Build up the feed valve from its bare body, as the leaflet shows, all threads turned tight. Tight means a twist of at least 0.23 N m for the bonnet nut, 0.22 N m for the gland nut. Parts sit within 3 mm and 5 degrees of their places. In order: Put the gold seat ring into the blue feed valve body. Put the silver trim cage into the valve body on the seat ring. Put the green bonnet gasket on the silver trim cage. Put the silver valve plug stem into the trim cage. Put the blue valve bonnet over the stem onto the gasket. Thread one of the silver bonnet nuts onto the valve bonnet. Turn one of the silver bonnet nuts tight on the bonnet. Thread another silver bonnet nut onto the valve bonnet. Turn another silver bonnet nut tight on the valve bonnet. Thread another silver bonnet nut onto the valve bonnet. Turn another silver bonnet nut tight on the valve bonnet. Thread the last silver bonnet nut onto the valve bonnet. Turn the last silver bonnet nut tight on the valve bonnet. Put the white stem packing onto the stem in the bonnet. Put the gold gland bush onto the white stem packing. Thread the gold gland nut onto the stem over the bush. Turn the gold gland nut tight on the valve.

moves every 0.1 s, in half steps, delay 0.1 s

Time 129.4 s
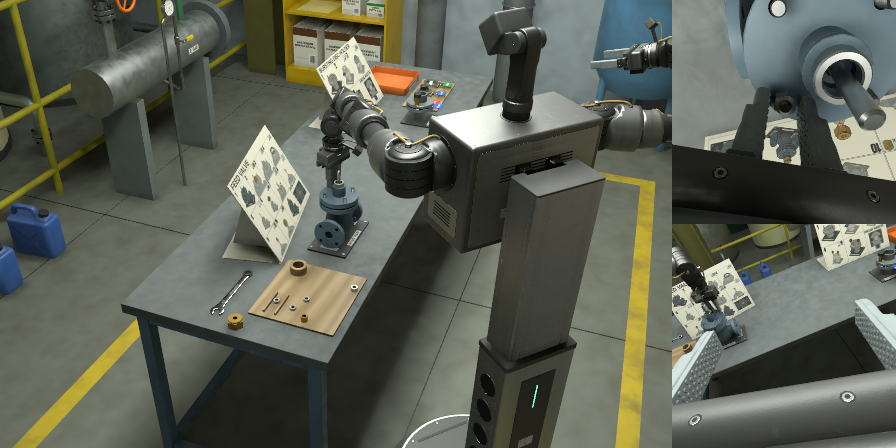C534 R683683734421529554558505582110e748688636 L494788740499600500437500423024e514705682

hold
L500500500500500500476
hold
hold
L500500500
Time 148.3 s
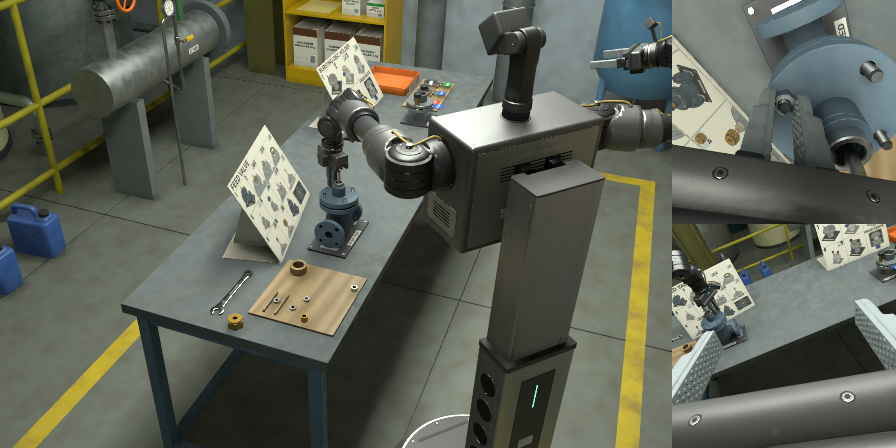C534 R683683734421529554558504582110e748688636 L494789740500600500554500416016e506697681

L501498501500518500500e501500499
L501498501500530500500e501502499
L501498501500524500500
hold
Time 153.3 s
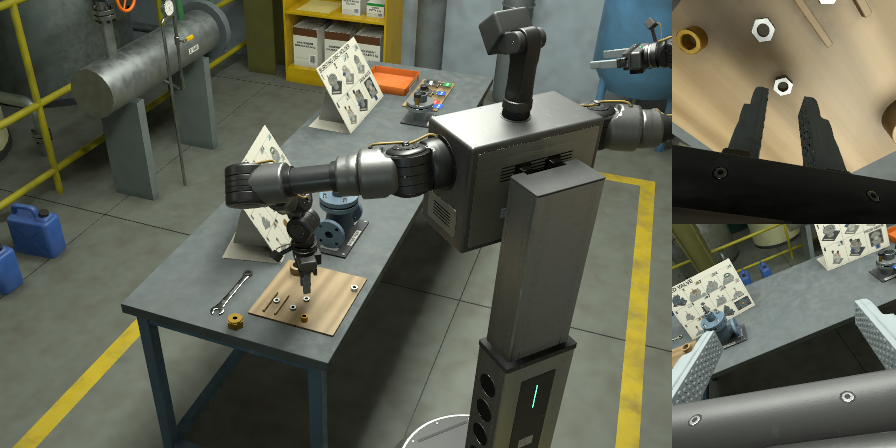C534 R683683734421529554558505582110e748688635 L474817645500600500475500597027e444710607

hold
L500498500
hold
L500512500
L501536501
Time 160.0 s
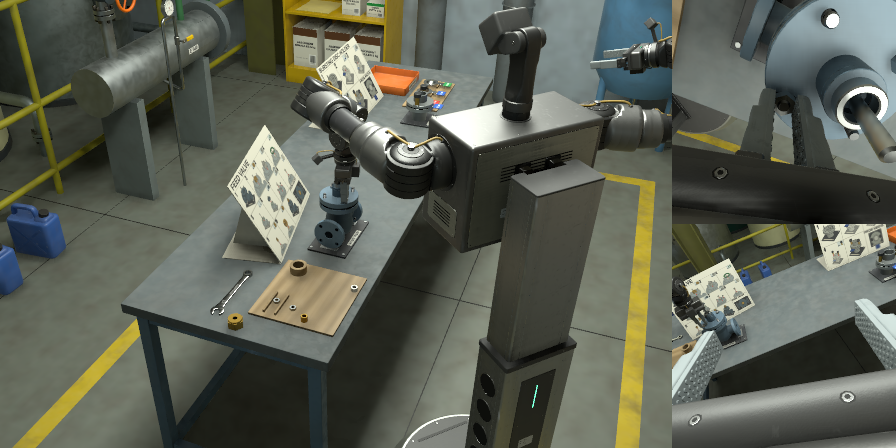C534 R683683734421529554558505582110e748688635 L503787718500600500528500596016e483684670

L500500497500620500500e500502500
L500500497500622500500e499498499
L500500497500622500500e499500499
L500500497500622500500e500504500
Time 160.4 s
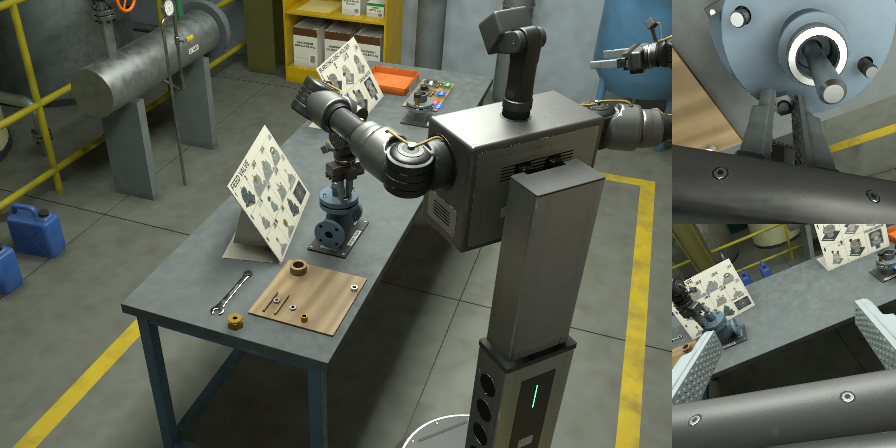C534 R683683734421529554558505582110e748688635 L503787718500600500592500540016e484684670

L500500497500622500500e500500500
L500500497500622500500e500500500
L500500497500620500500e500504500
L500500497500620500500e500504500
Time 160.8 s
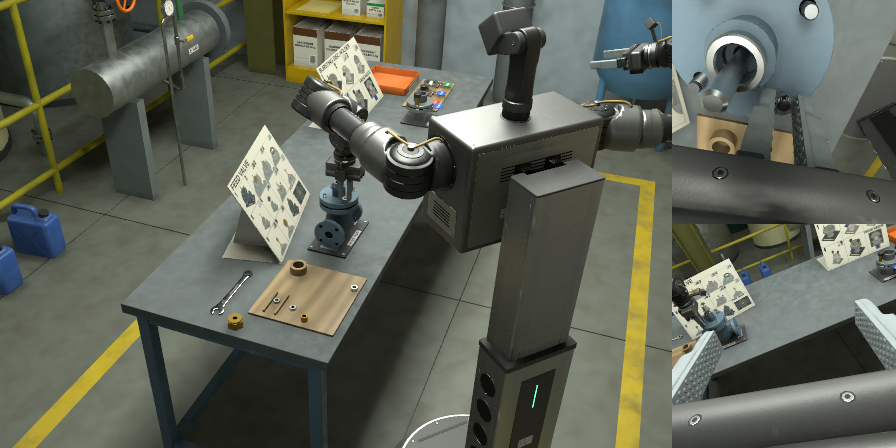C534 R683683734421529554558505582110e748689636 L504788718500600500588500453016e484684670

L498500496500622500500e499498499
L498500496500620500500e499502499
L498500496499614501500
L500500497500572500500
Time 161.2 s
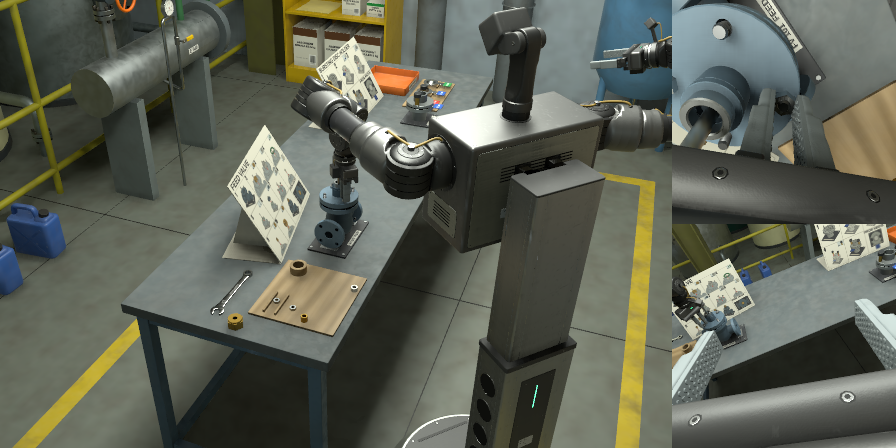C534 R683683734421529554558505582110e748689636 L504788718500600500520500402016e483684670

L499500499500530500500
hold
hold
L499500499500498500510
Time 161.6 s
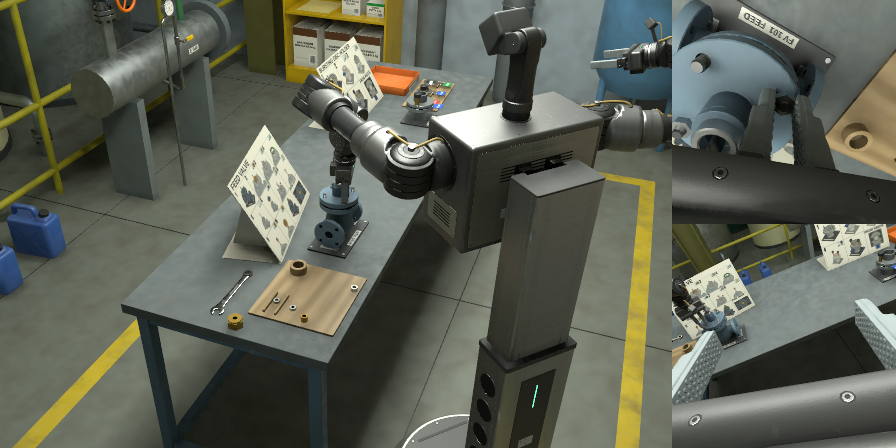C534 R683683734421529554558505582110e748689636 L504788718500600500487500401016e484683670

L499500499500500500508
hold
hold
L500498500500490500500
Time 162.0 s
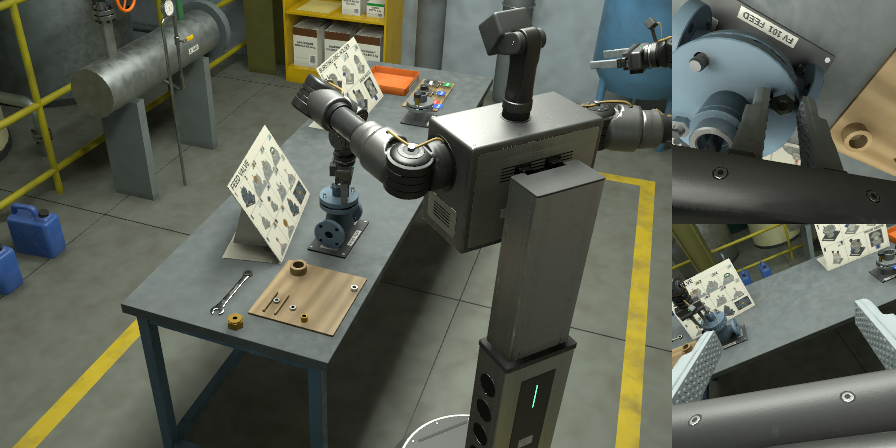C534 R683683734421529554558504582110e748689636 L503788718500600500487500401024e484683670

L500500500500450500500
L500500500500408500500
L499500499500386500500
L500500500500380500500
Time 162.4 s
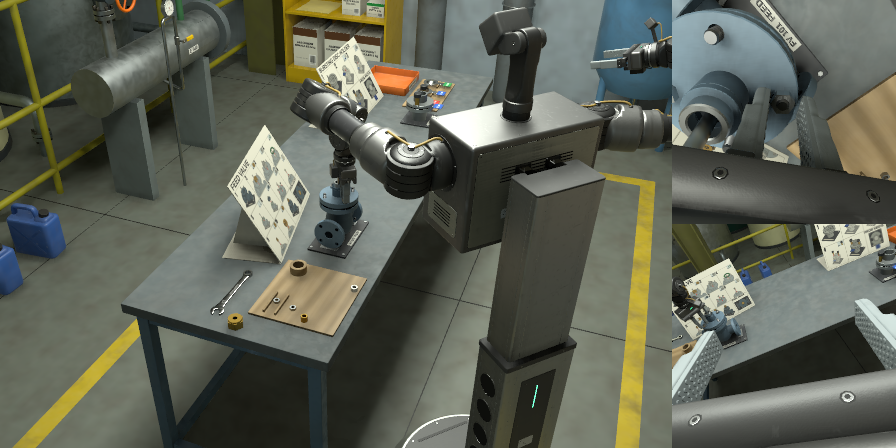C534 R683683734421529554558505582110e748689636 L504788718500600500531500405024e483685669

L500502500500380500500
L500500500500382500500
L500500500500380500500
L500500500500380500500
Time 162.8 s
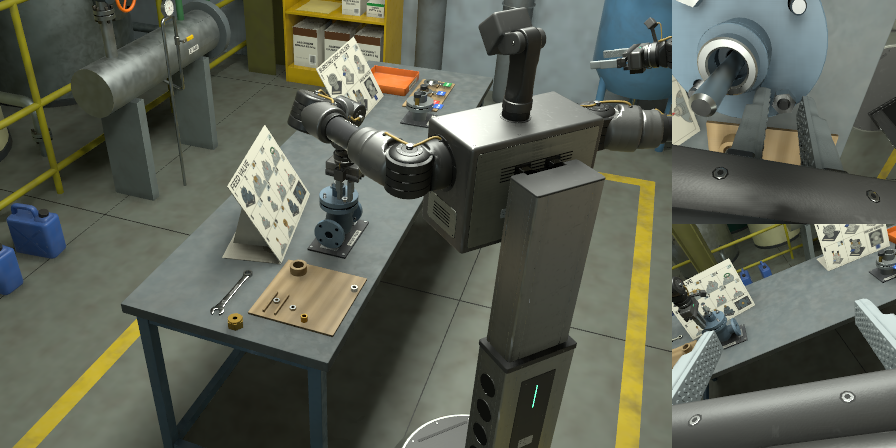C534 R683683734421529554558505582110e748689636 L504788718500600500593500463024e480692668

L500500500500382500500e499510499
L500500500500380500500e501498501
L500498500500382500500e502496504
L500500500500380500500e502498504
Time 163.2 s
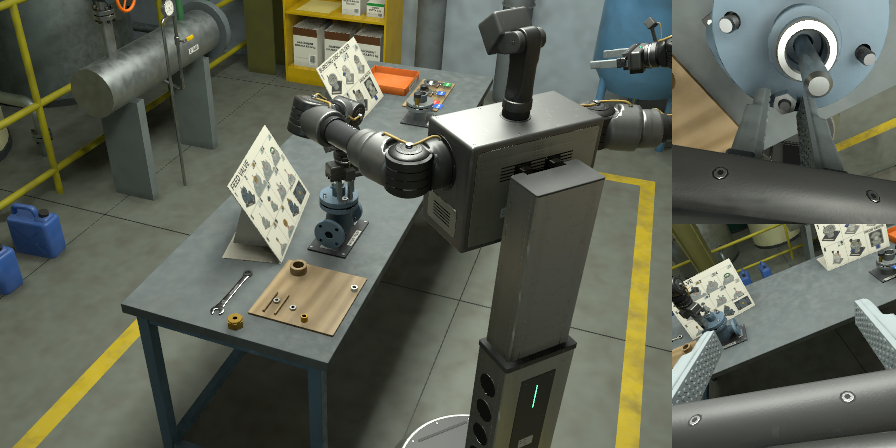C534 R683683734421529554558504582110e748688636 L503788718500600500588500548024e480694667

L500500500500380500500e500502500
L500500500500382500500e501498501
L499500499499380499500e500500497
L500498500500380500500e501498501
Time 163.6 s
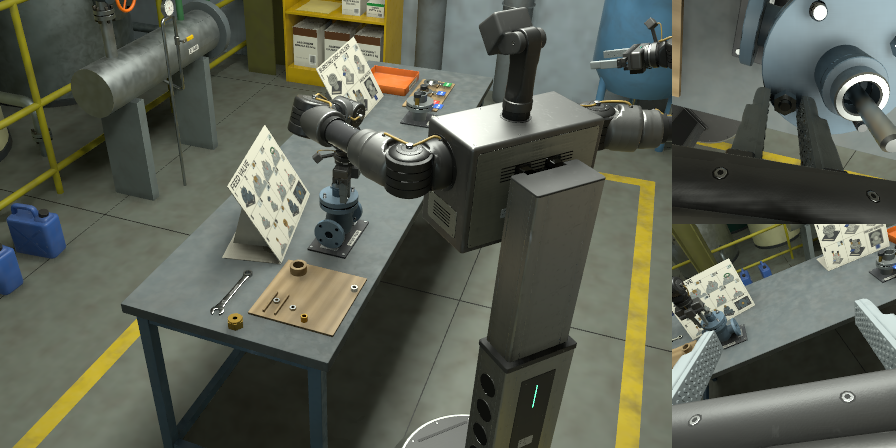C534 R683683734421529554558504582110e748689636 L504788718500600500520500598024e480695667

L500500500500380500500e500502500
L500500500500382500500e500502500
L499502499500382500500e500500503
L499500499500380500500e500500503
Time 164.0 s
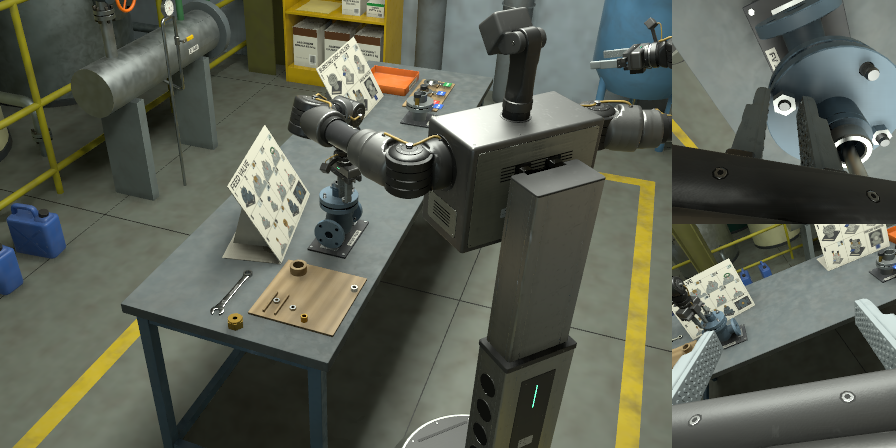C534 R683683734421529554558505582110e748688636 L504788718500600500438500578024e480695667

L501500499500380500500e501498501
L500498500500380500500e501496499
L500500500500380500500e500504497
L500500500501388499500
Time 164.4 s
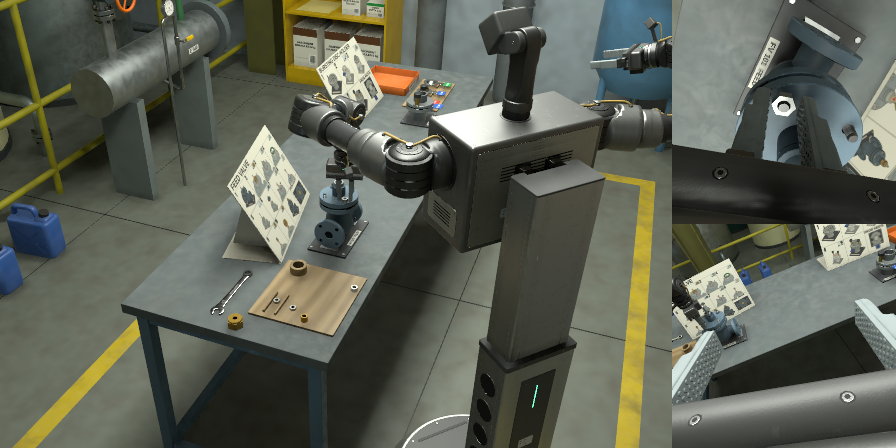C534 R683683734421529554558504582110e748688636 L503788718500600500400500503024e480694667

L499500499500430500500
L499500499499472499500
hold
hold
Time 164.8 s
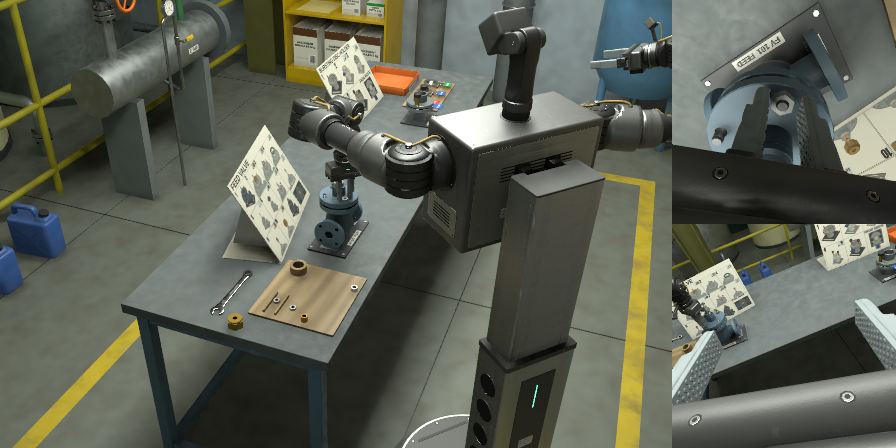C534 R683683734421529554558504582110e748689636 L503788718500600500408500461024e479697667

hold
hold
L500500500501502501476
hold
L500500500500500500500
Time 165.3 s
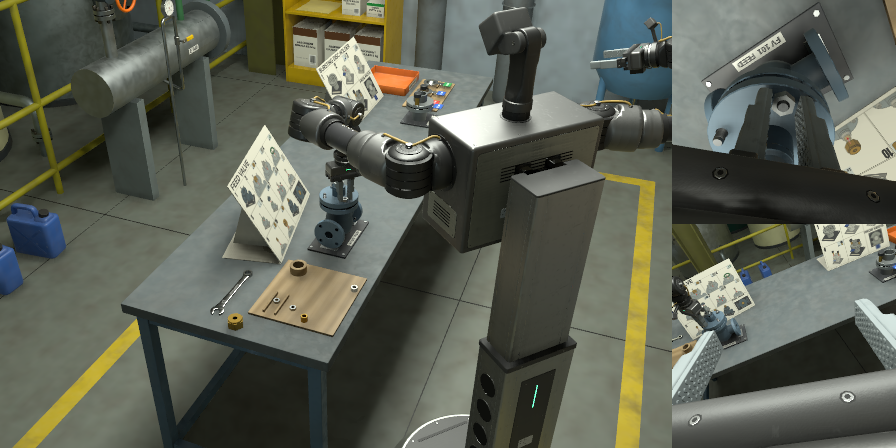C534 R683683734421529554558505582110e748689636 L504788718500600500408500462017e479697667

hold
L500500500500526500500
L500500500500572500500e504480504
L500500500500606500500
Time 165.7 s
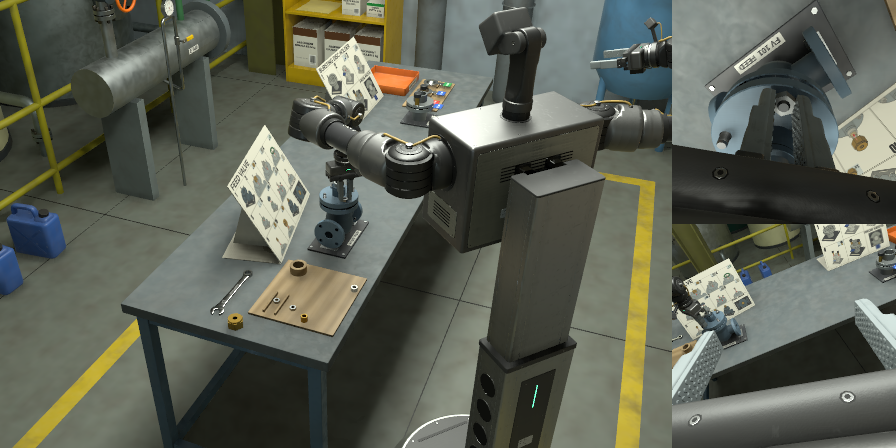C534 R683683734421529554558505582110e748689636 L504788718500600500403500474016e479696667

L500500500500616500500
L500500500500618500500e507470507
L500500500500620500500
L500500500500618500500
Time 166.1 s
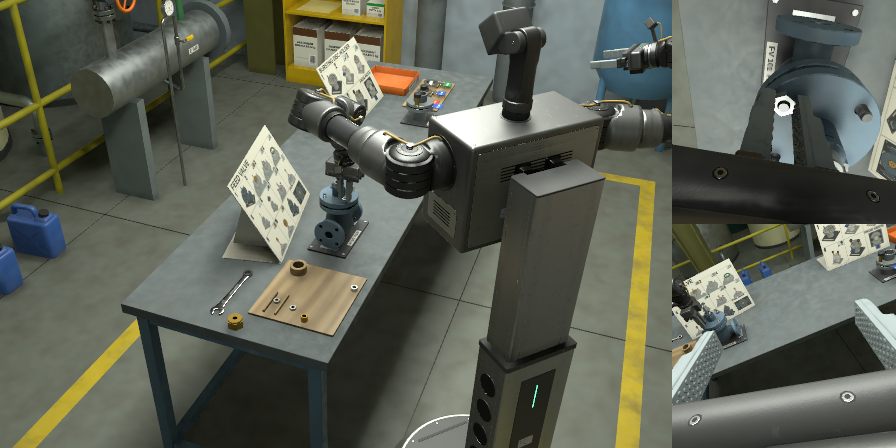C534 R683683734421529554558504582110e748688636 L503788718500600500417500556016e481691668

L501500499500618500500
L501500499500618500500
L501500499500620500500
L501500499500620500500e501494501
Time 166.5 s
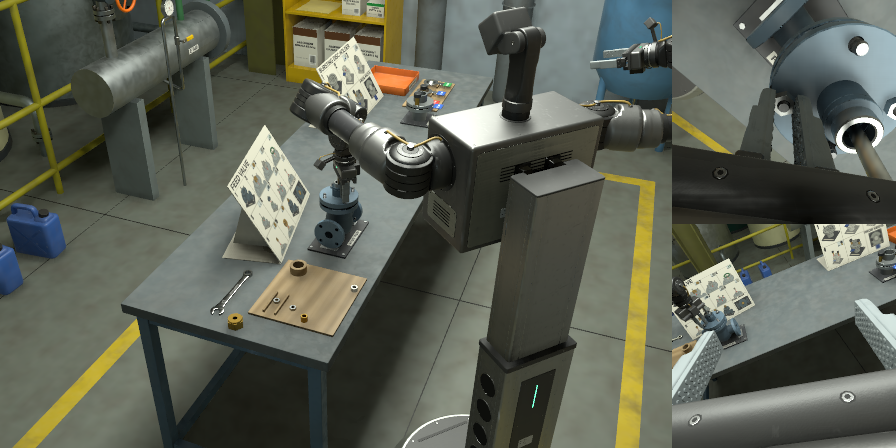C534 R683683734421529554558504582110e748688636 L503788718500600500487500599016e483686669

L501500499500620500500e500502500
L501500499500618500500e500500500
L503500497500618500500e500504500
L503500497500620500500e494504498
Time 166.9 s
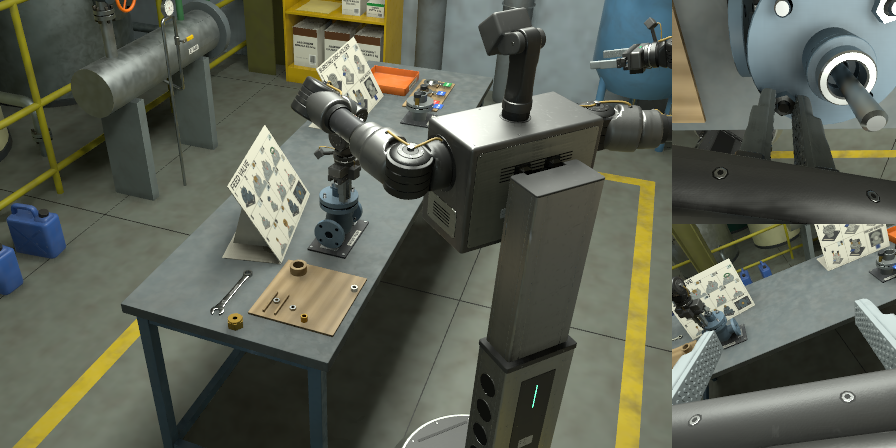C534 R683683734421529554558504582110e748689636 L503788718500600500568500574016e484685670

L501500496500618500500
L501500496500620500500e500498500
L501500496500620500500e500502500
L500500497500618500500e500502500
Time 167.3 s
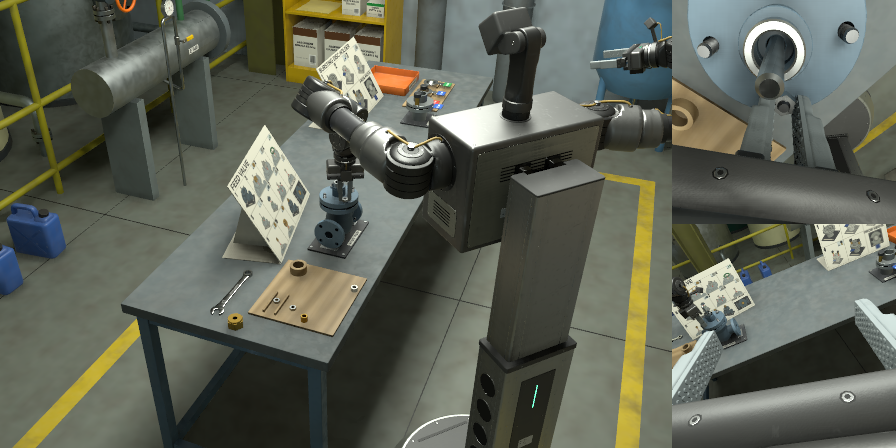C534 R683683734421529554558505582110e748689636 L504788718500600500600500496016e484684670

L500500497500618500500e500502500
L500500497500618500500e499504499
L498500496500620500500e499502499
L498500496500618500500e499502499
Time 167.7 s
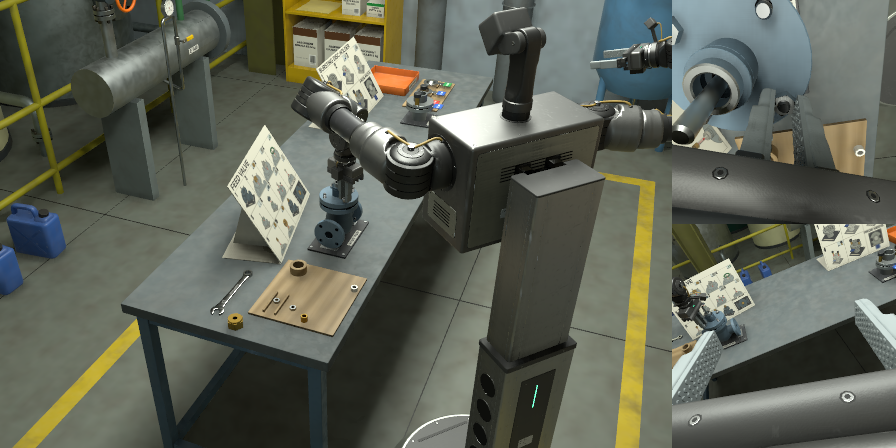C534 R683683734421529554558504582110e748689636 L504788718500600500561500421016e484685670

L498500496500618500500
L497500497500592500500
L499500499500546500500
hold
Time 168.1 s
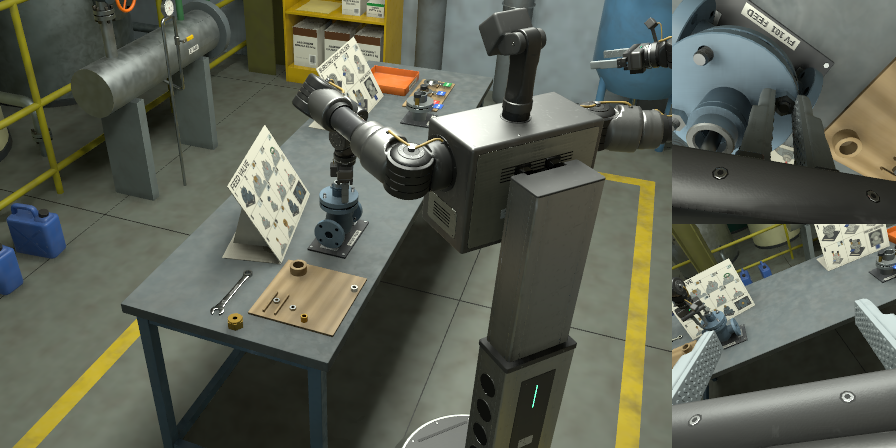C534 R683683734421529554558505582110e748689636 L504788718501600500493500400016e484683670

hold
L499500499500500500510
L497500497499500501508
hold
hold
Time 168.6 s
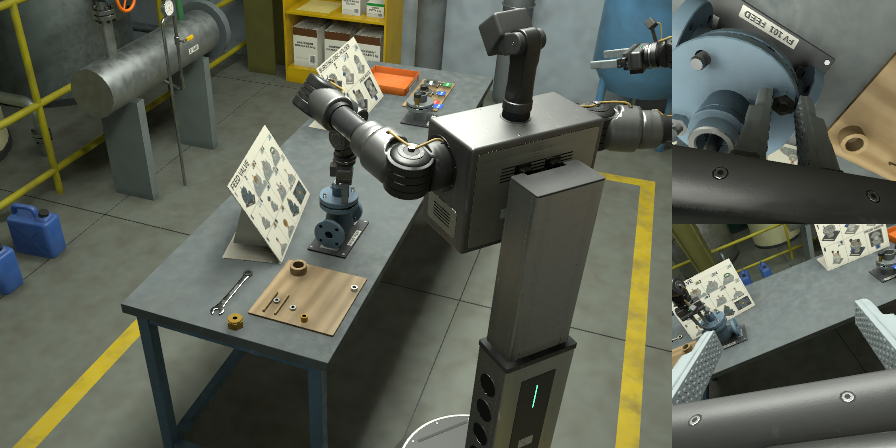C534 R683683734421529554558505582110e748689636 L504788718500600500491500400026e485683670

L501500501501492499500
L501500501501452499500
L500500500500406500500
L499500499500384500500
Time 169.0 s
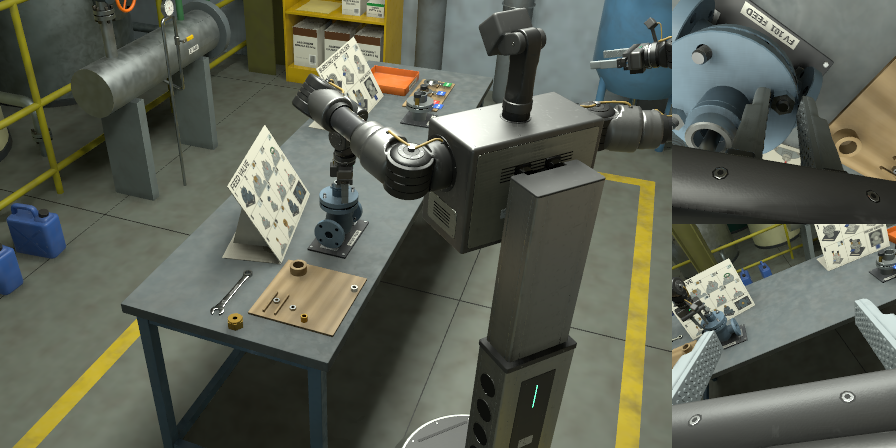C534 R683683734421529554558505582110e748689636 L504788718500600500505500400024e484684670

L500500500500380500500
L500500500500380500500
L500500500500380500500
L500500500500382500500
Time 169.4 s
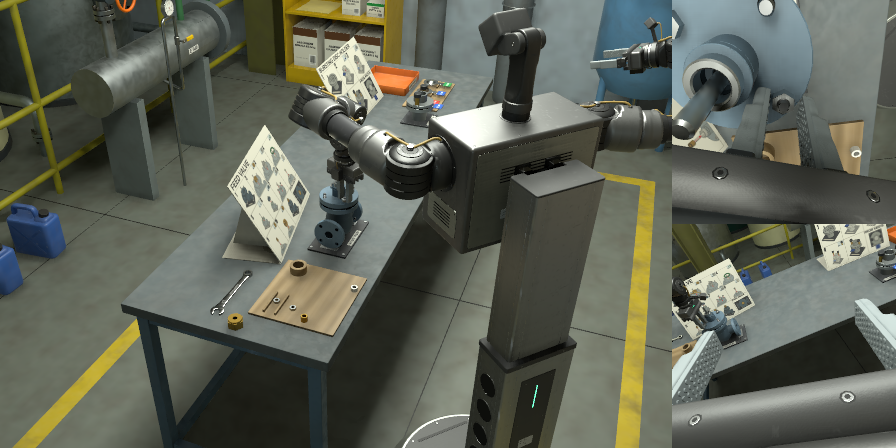C534 R683683734421529554558504582110e748689636 L504788718500600500579500439024e481690668

L500500500500380500500
L499500499499380501500e500514500
L499502499499380501500e503506500
L500500500500380500500e500500500
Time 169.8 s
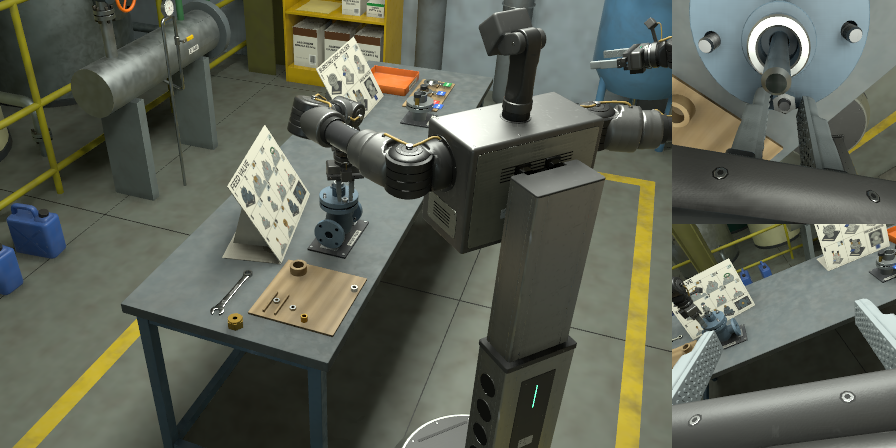C534 R683683734421529554558505582110e748689636 L503788718500600500598500521024e480695667

L500500500500380500500e500500497
L500498500500382500500e500500500
L500500500500380500500e501496501
L500500500500380500500
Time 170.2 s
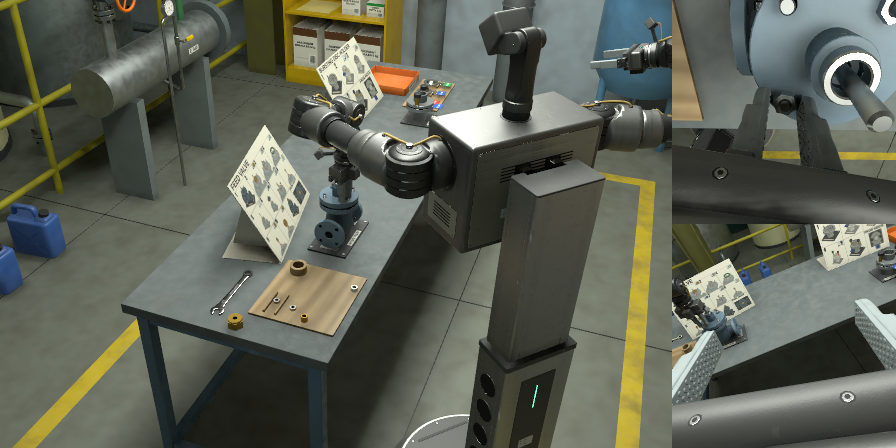C534 R683683734421529554558504582110e748689636 L504788718500600500547500588024e480695667

L500500500500382500500e501496501
L499500499500380500500
L500498500500380500500e500500500
L501502499500378500500e503492503
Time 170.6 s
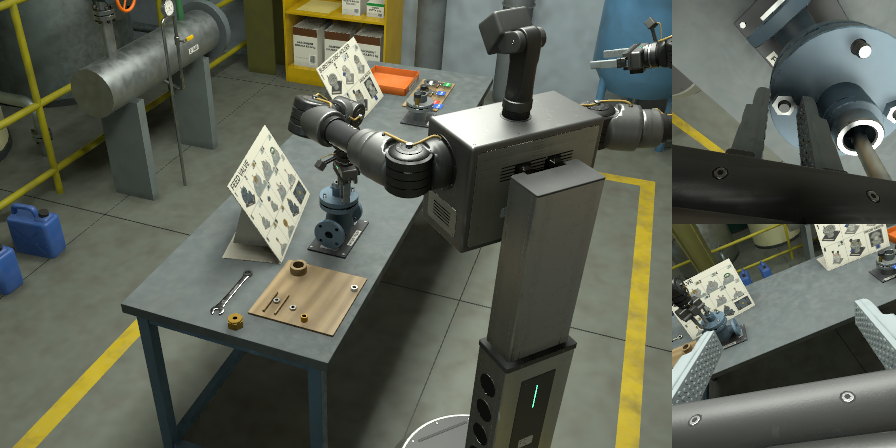C534 R683683734421529554558505582110e748688636 L503788718500600500463500593024e480695667

L500500500500382500500
L500498500500382500500e500500500
L499500499500380500500e500498500
L500500500500380500500e501498499
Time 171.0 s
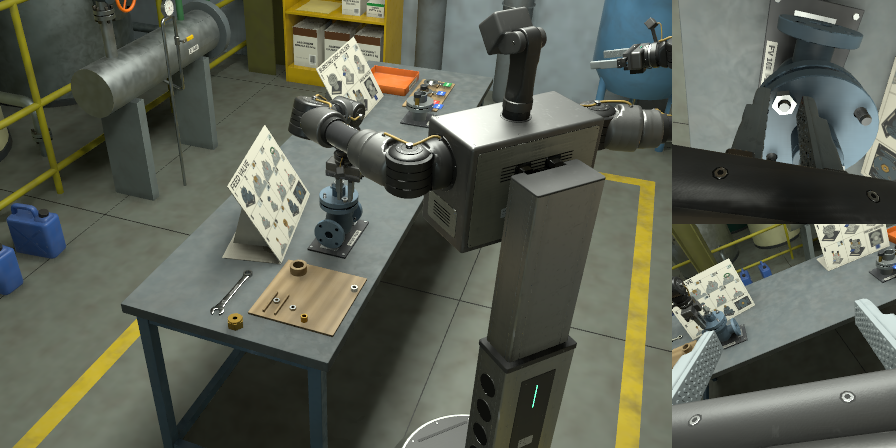C534 R683683734421529554558505582110e748689636 L504788718500600500405500531024e480695667

L500500500501388499500
L500500500501428499500
hold
L500500500500496500500
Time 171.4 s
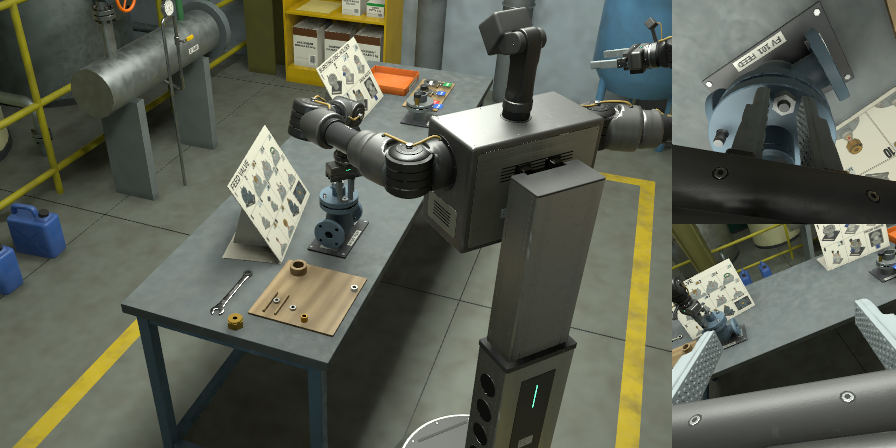C534 R683683734421529554558505582110e748689636 L504788718500600500409500459024e479697667

hold
hold
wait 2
L499500499500500500476
hold
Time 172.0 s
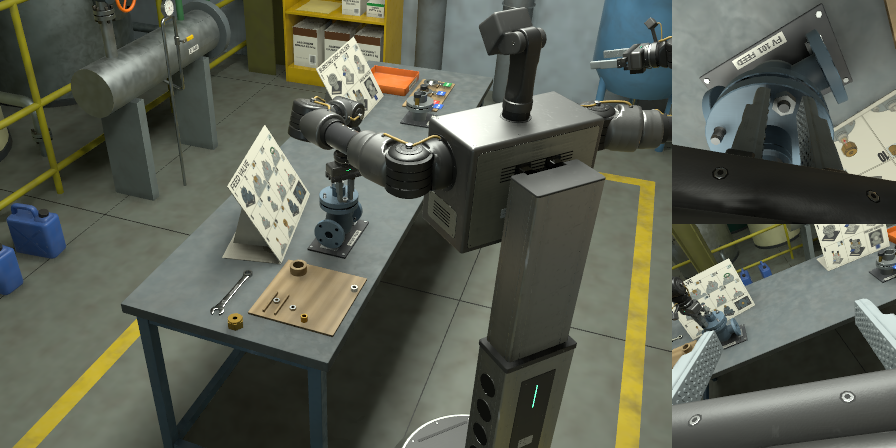C534 R683683734421529554558505582110e748689636 L504788718500600500409500457024e479697667

hold
hold
L500500500500526500500e503490503
L500500500500572500500
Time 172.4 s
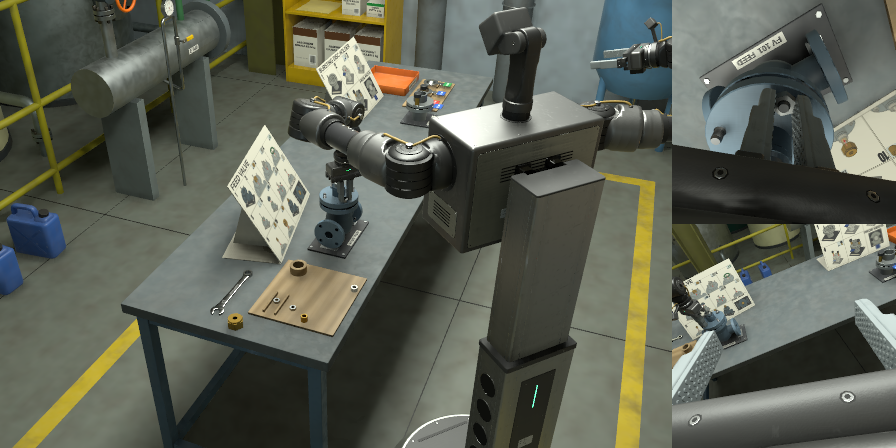C534 R683683734421529554558505582110e748689636 L504788718500600500410500457016e479697667

L500500500500608500500
L500500500500618500500e506470508
L500500500500618500500
L500500500500618500500
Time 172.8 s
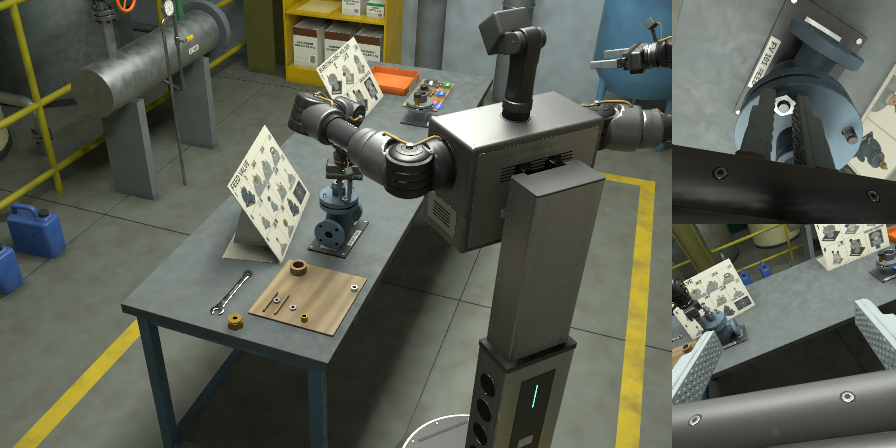C534 R683683734421529554558504582110e748689636 L504788718500600500403500523016e481692668

L500500500500620500500e512468508
L500500500500620500500
L501500499500620500500e509482505
L501500499500618500500e500494500
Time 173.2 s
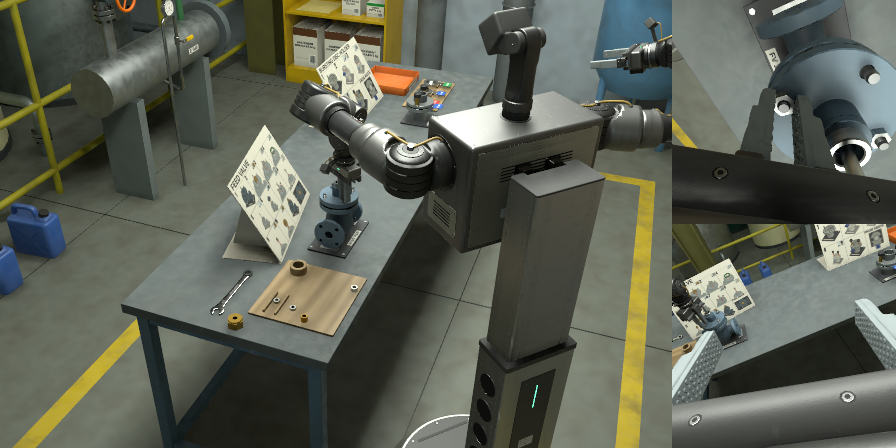C534 R683682734421529554558504582110e748688636 L503788718501600500455500589016e483686669

L501500499500620500500e500498500
L501500499500620500500e501500501
L501500499500620500500e496502499
L501500499500620500500e500500500
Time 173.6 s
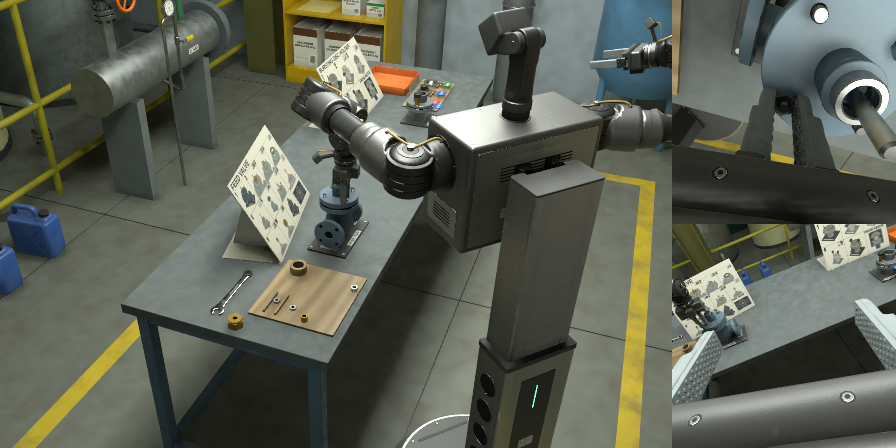C534 R683683734421529554558505582110e748689636 L503788718500600500539500592016e484685670

L501500499500620500500e500500500
L500500497500620500500e500498500
L500500497500620500500e500496500
L500500497500620500500e494502498
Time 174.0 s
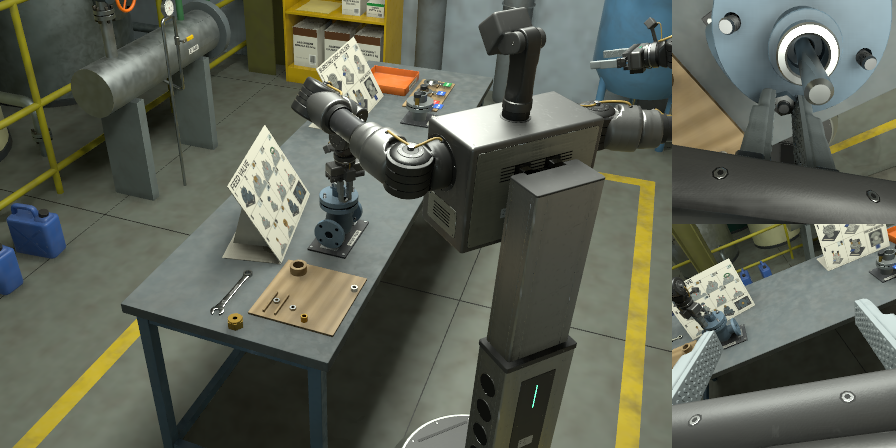C534 R683683734421529554558505582110e748689636 L503788718500600500596500529016e484685670

L500500497500620500500e499504499
L500500497500620500500e500498500
L500500497500620500500e500498500
L500500497500620500500e494502498
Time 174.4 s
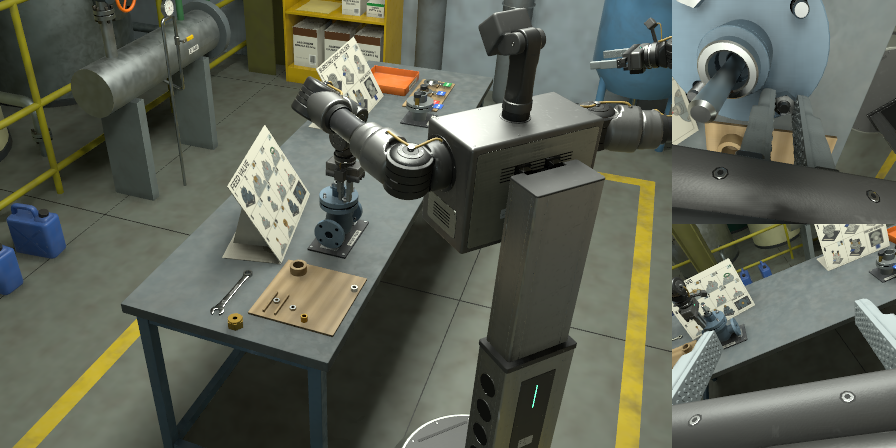C534 R683683734421529554558505582110e748689636 L504788718500600500584500446016e484685670

L500500497500618500500e499504499
L500500497499620499500e500502500
L499500499500594500500
L499500499500548500500
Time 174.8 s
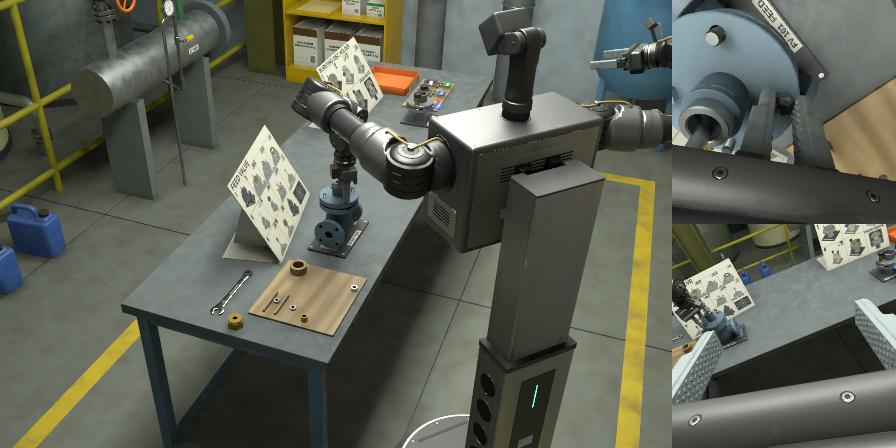C534 R683683734421529554558505582110e748689636 L504788718500600500512500401016e484685670

hold
hold
L499500499500500500510
L499500499500500500508
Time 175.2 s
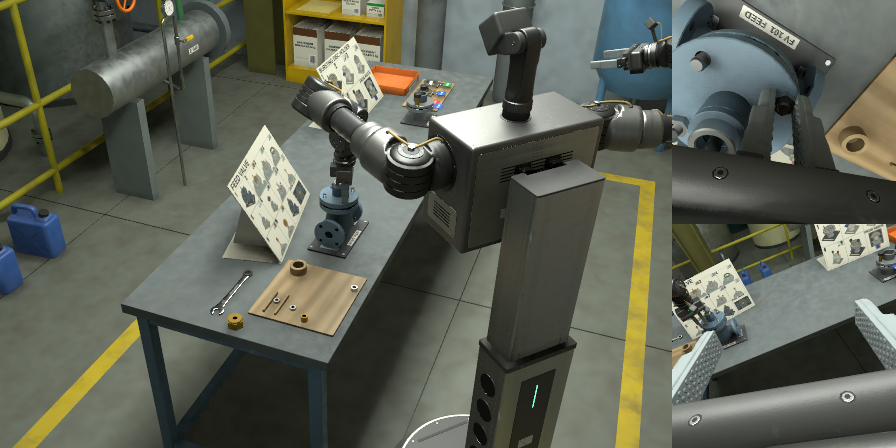C534 R683683734421529554558505582110e748689636 L504788718500600500491501400016e484684670

hold
hold
L500500500500492500500
L500500500500450500500
